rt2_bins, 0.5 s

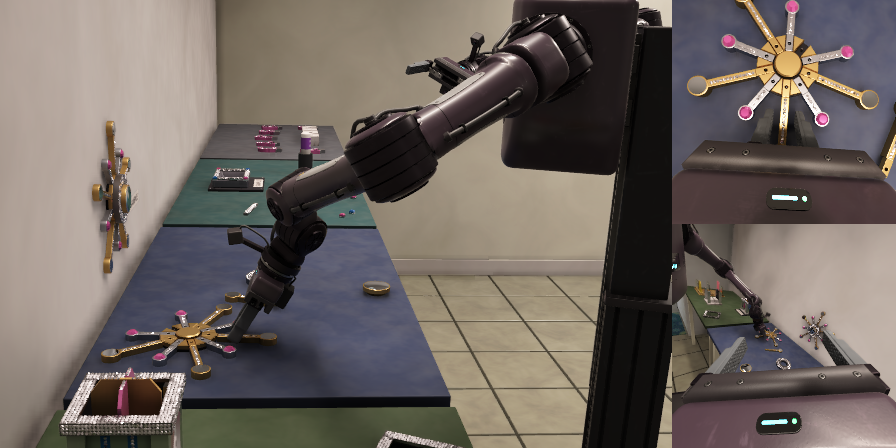R 330 -345 398, 40 91 -7, 85 -35 39, 110. L 528 254 21, 48 15 -86, 29 -96 -1, 30. Base. Camera 36 1344 539, 28 -92 -27, -96 -29 3

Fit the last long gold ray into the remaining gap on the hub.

0 128 128 128 128 128 128 0 134 77 160 129 124 99 185 128 128 128
